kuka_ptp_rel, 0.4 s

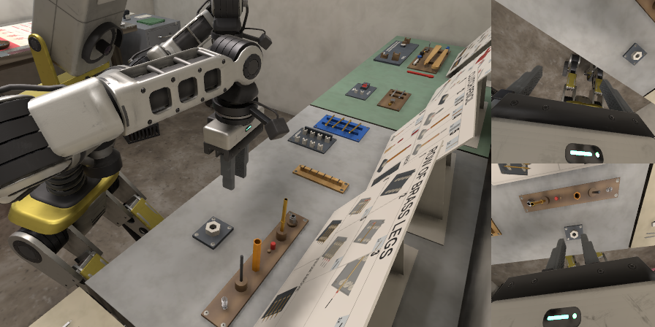R joints 129 28 -106 94 -55 92 -104, 412 -99 195, 0 0 -100, -24 -97 0, 30. L joints 133 48 -93 117 129 -102 72, 307 170 219, 0 0 -100, 0 -100 0, 110. Torso joints 259. Base. Camera 553 -541 562, -21 78 -59, 96 28 2

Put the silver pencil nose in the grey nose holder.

R: PTP_REL {A1 -3.28, A2 -7.64, A3 -4.69, A4 -6.80, A5 -0.65, A6 -5.59, A7 13.41}
L: PTP_REL {A1 -0.02, A2 1.26, A3 0.10, A4 0.53, A5 -0.14, A6 -0.52, A7 -0.51}
